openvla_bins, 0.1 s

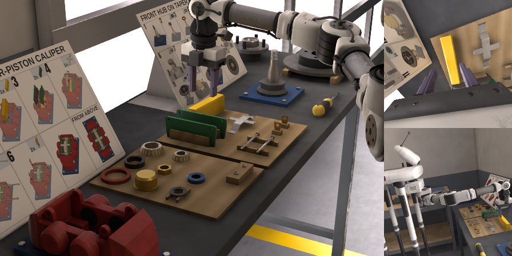R 29 -103 1672, -1 92 40, 82 23 -52, 56. Base. Camera 1536, 0 -92 -40

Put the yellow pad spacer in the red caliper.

130 132 129 128 129 128 129 128 128 128
